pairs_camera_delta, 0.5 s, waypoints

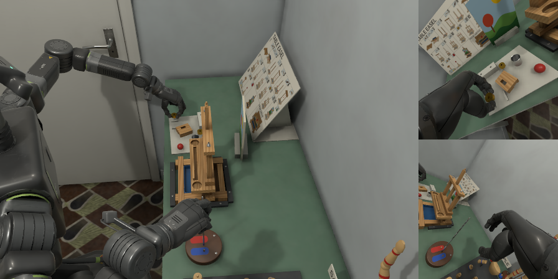R -34 195 811, 28 42 86, 59 -78 19, 46, tips 15 16 124, 24 77 125, 6 77 125, -10 40 66, -21 39 59. L -149 -104 1467, 0 71 70, -99 10 -9, 17, tips 16 -31 124, 24 -62 126, 6 -65 124, -10 -41 57, -22 -41 52. Base. Camera 1021, 0 -71 -71

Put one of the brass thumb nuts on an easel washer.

R: position x=+0 y=+0 z=+0 grip=-1 thumb thumb_x=+0 thumb_y=+0 thumb_z=+0 index index_x=+0 index_y=+0 index_z=+0 middle middle_x=+0 middle_y=+0 middle_z=+0 ring ring_x=+0 ring_y=+0 ring_z=+0 little little_x=+0 little_y=+0 little_z=+0 | L: position x=+9 y=-48 z=-73 rotation rx=-0.1 ry=-13.1 rz=-9.5 grip=-15 thumb thumb_x=+1 thumb_y=-9 thumb_z=-2 index index_x=-2 index_y=+8 index_z=-2 middle middle_x=+0 middle_y=+3 middle_z=+0 ring ring_x=+0 ring_y=-2 ring_z=-1 little little_x=+0 little_y=+0 little_z=-1 | base forward=+0 left=+0 turn_left=+0.0
